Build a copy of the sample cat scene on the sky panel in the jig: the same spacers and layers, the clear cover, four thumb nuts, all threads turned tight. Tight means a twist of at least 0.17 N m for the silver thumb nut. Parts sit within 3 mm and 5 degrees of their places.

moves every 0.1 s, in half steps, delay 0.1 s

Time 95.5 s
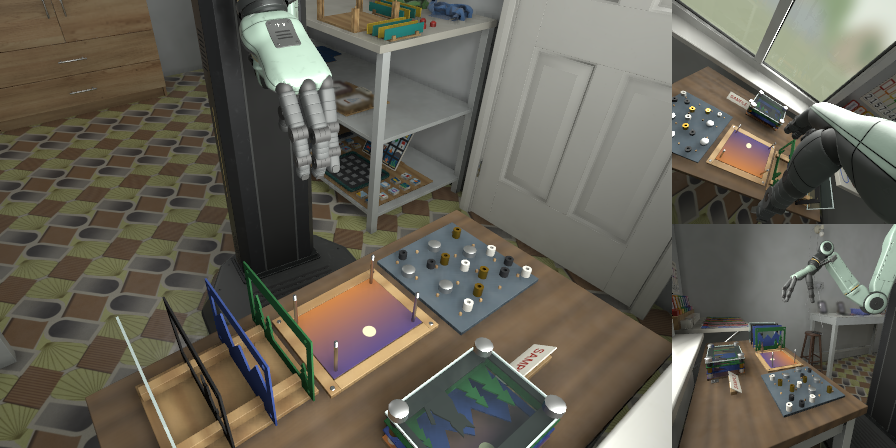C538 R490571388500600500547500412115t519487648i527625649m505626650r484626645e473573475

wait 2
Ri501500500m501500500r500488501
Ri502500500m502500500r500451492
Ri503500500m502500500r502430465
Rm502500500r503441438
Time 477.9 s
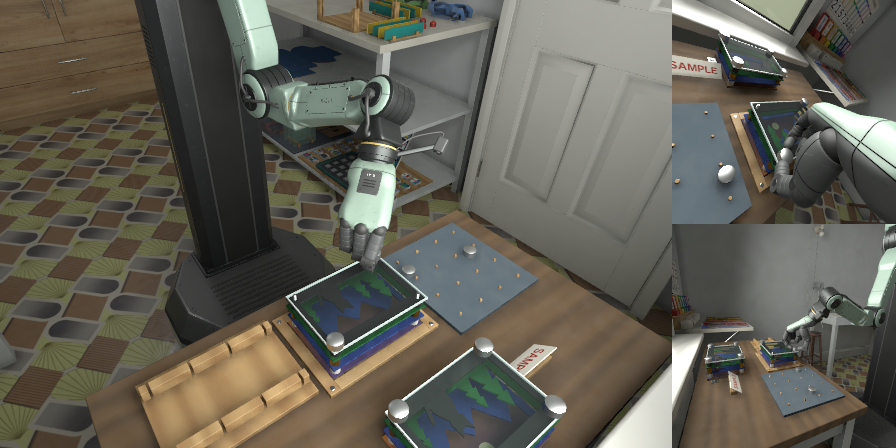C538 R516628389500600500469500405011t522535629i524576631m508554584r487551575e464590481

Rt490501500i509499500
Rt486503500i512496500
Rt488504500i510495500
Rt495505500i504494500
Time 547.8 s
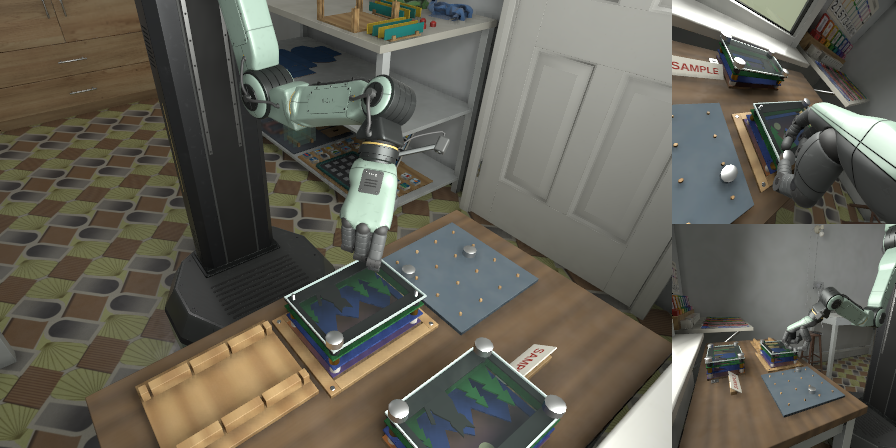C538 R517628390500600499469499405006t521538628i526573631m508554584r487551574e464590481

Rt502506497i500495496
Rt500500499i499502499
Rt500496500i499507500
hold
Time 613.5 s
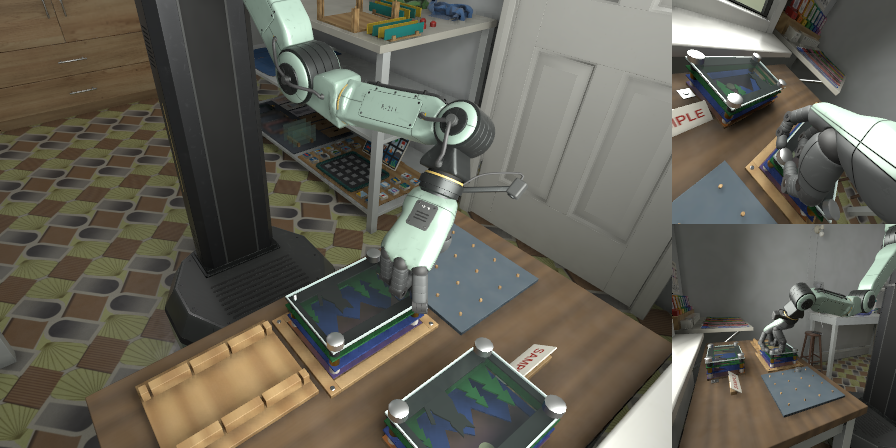C538 R532628368500600500439500421001t510542629i536570631m508553584r487550575e488571457

Rt509508496
Rt510508496i494493495
Rt510509495i495492495
Rt509510495i495491495
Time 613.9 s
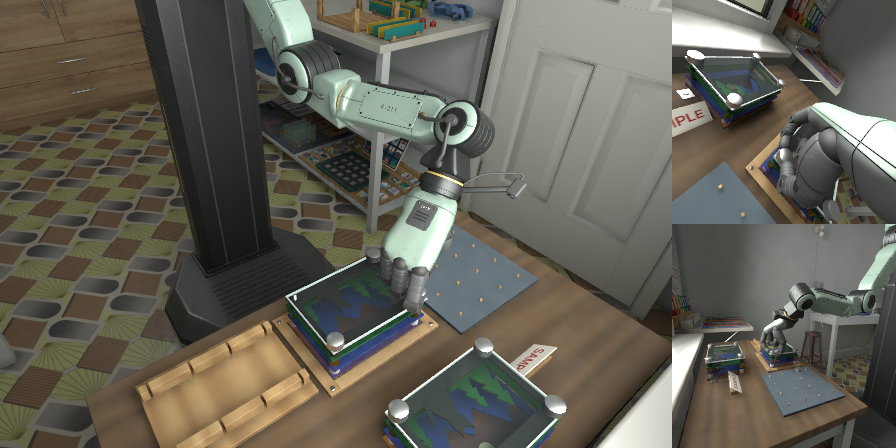C538 R532628368500600500439500421006t515538629i531573631m508553584r487550575e488571457

Rt508510495
Ri499490495
Rt501499499i499502499
Rt499497499i499505499
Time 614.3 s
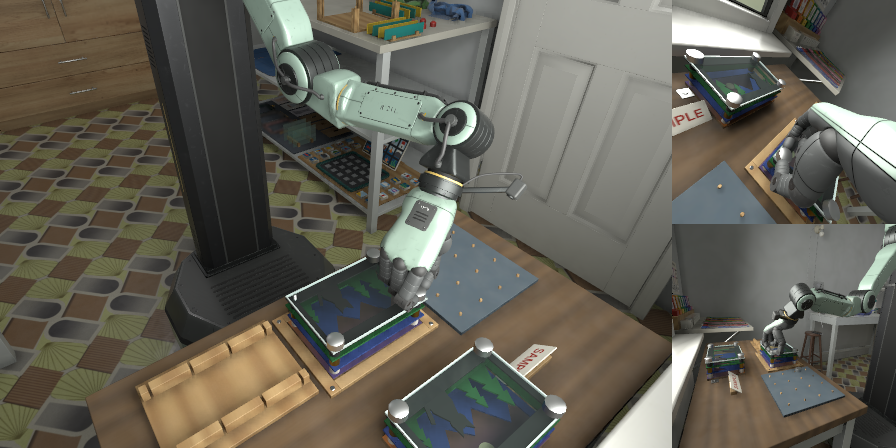C538 R532628368500600500439500421008t523537629i524575631m508553584r487550575e487571457

Rt497498500i501505500
Rt494499500i506502500
Rt489501500i511498500
Rt487503500i513495500
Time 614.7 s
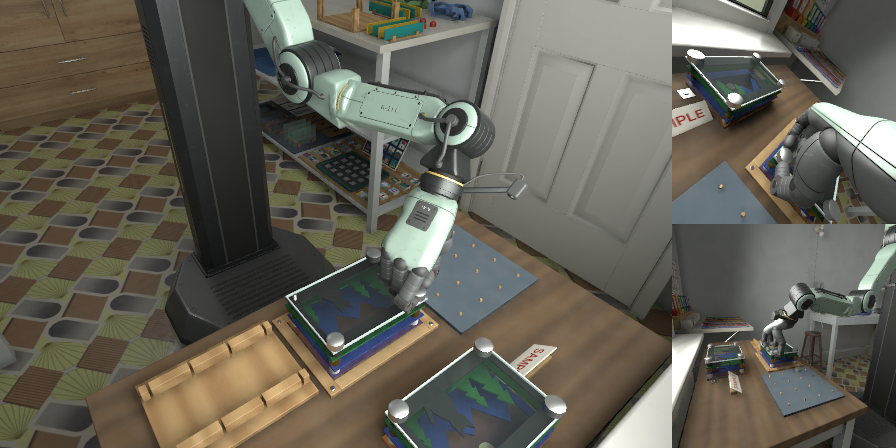C538 R532628368500600500439500421013t520534628i526580630m508553584r487550575e488571457

Rt490505500i508494500
Rt498507499i502492499
Rt505510498i496490497
Rt508512497i493489496
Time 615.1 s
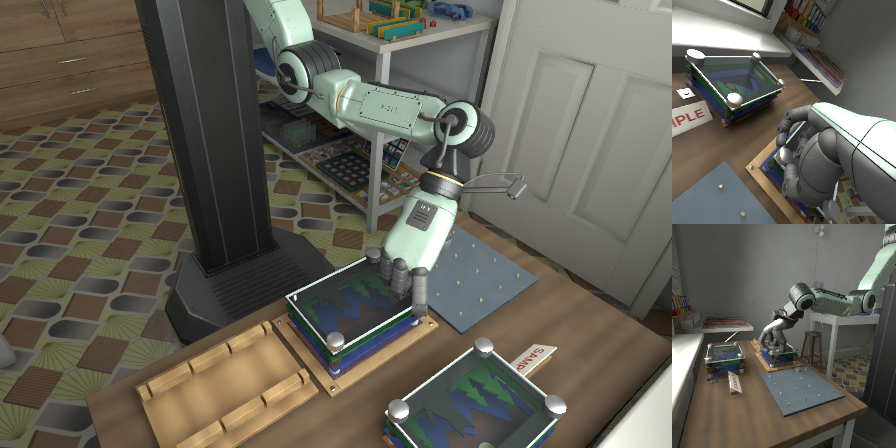C538 R532628368500600500439500421004t508539628i538573630m508553584r487550575e488571457

Rt508508498
Rt509507498i495493497
Rt509507497i495493496
Rt509507496i494493495
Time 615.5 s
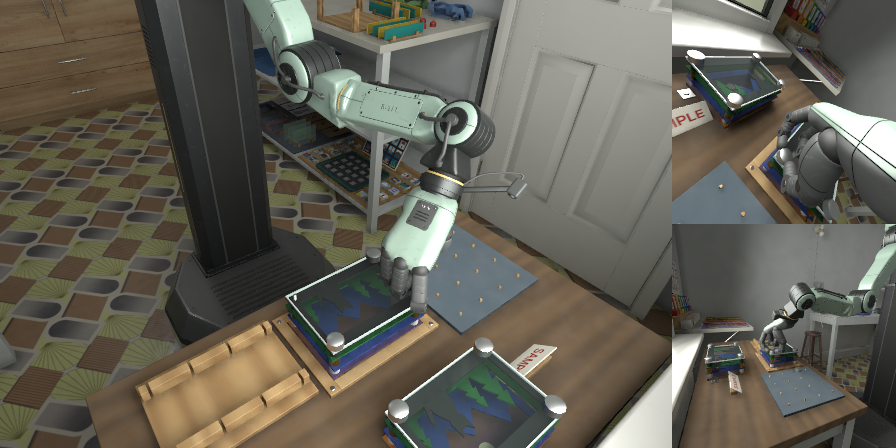C538 R532628368500600500439500421002t511541629i535570631m508553584r487550575e488571457

Rt510508495i494493495
Rt510509495i495492495
Rt509509495i495492495
Rt508510495
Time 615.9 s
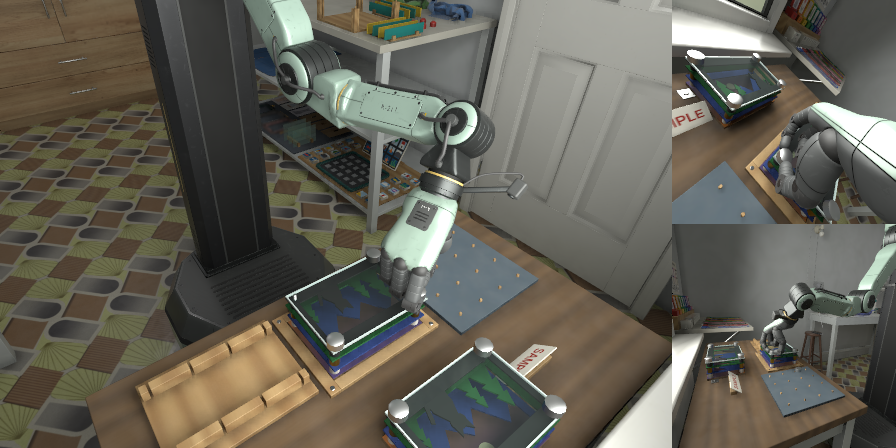C538 R532628368500600500439500421006t517537629i530574631m508553584r487550575e488571457

hold
Rt501499500i498501500
Rt500498500i499504500
Rt500497500i500505500
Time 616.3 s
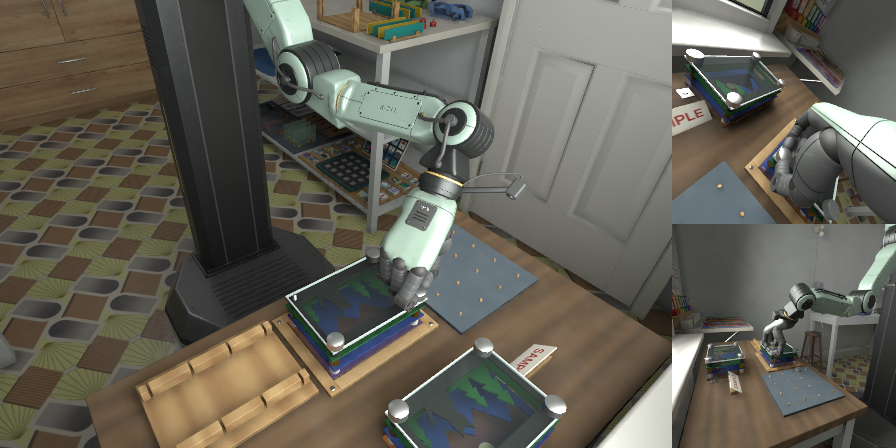C538 R532628368500600500439500421008t523536629i524575631m508553584r487550575e487571457

Rt496499499i504503499
Rt491500500i509499500
Rt487503500i512496500
Rt488504500i510494500
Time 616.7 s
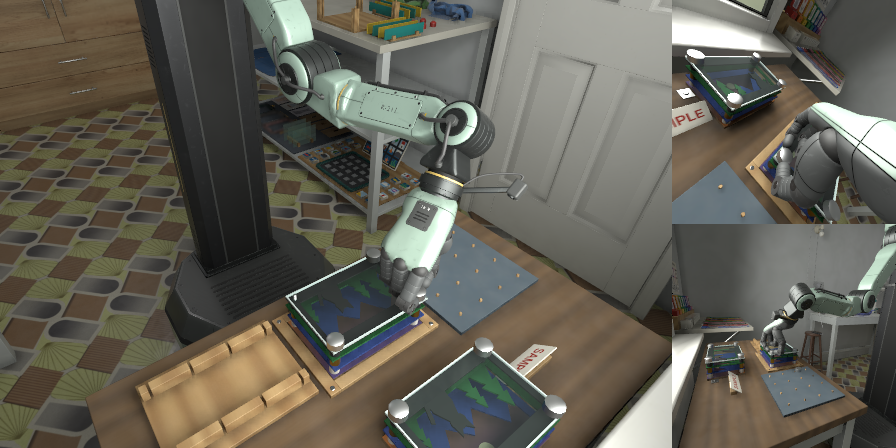C538 R532628368500600500439500421012t518534628i528579630m508553584r487550575e488571457

Rt495506499i505494499
Rt503509498i498491498
Rt508511497i494489496
Rt509508498i494491497
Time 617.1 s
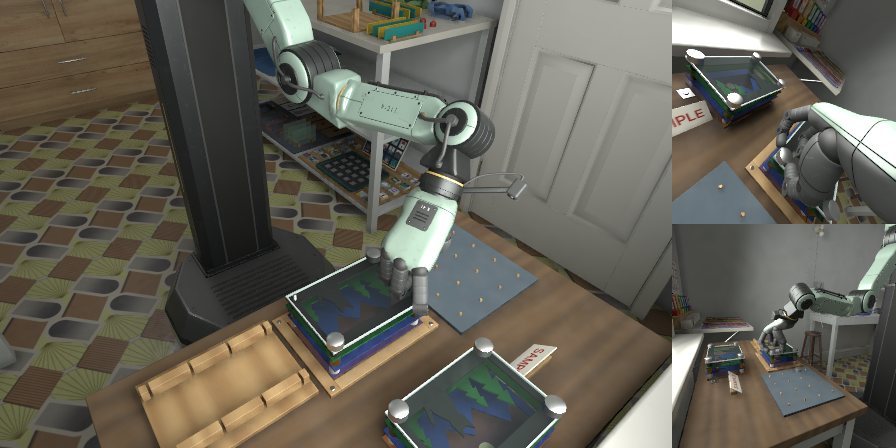C538 R532628368500600500439500421002t508540628i537571630m508553584r487550575e488571457

hold
Rt508507497i494493496
Rt508507497
Rt509508496i494493495
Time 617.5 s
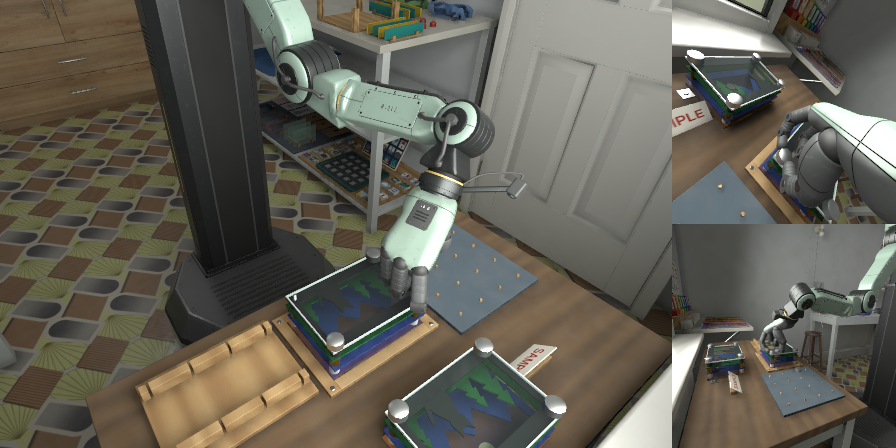C538 R532628368500600500439500421002t511540629i535571631m508553584r487550575e488571457

Rt510508495i495493495
Rt510509495i495492495
Rt509510495i495492495
Rt508510496
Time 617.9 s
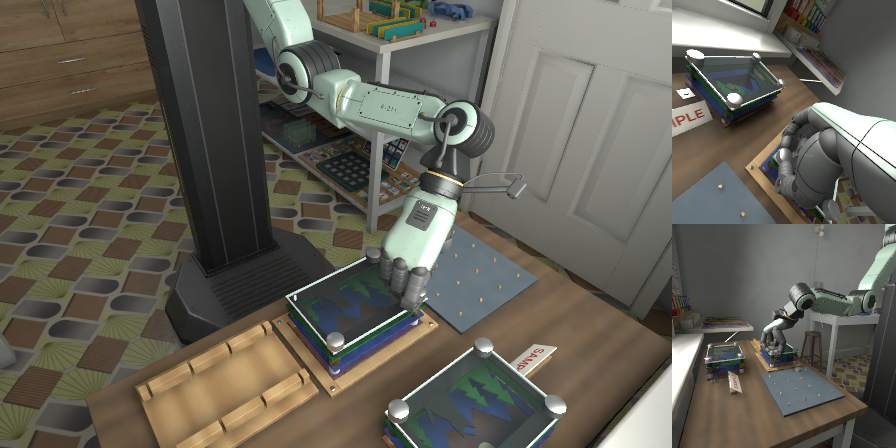C538 R532628368500600500439500421006t518537629i529574631m508553584r487550575e488571457

Rt502499500i497500500
Rt501498499i500503500
Rt500498499i500505500
Rt498498499i502503499
